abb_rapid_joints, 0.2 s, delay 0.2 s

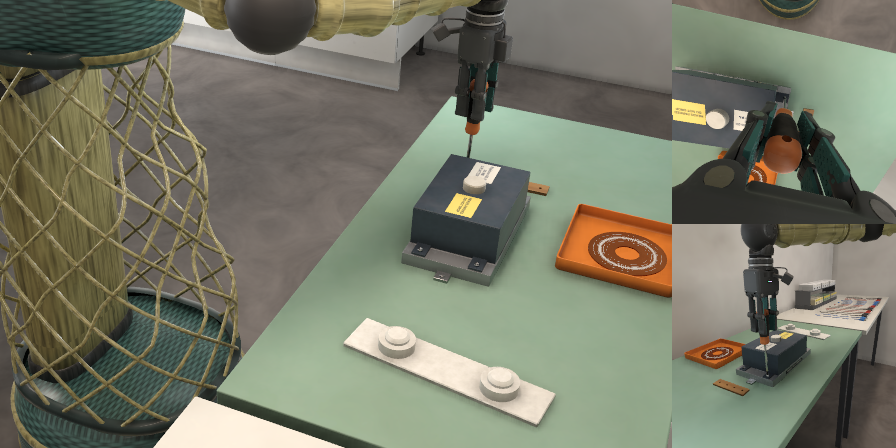R joints 84 19 85 92 -96 -83 80, 740 93 1007, 1 1 -100, 11 99 1, 30. Torso joints 804. Camera 1088 -1362 1701, -32 78 -54, 92 40 3
MoveAbsJ [83.9,18.9,85.4,92.2,-96.5,-83.2,80.1], vmax, fine, tool0;
g_MoveTo 30.4;
Set_torso [804.4];

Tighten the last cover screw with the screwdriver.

MoveAbsJ [82.3,19.3,87.1,92.5,-97.7,-84.5,128.0], vmax, fine, tool0;
g_MoveTo 21.1;
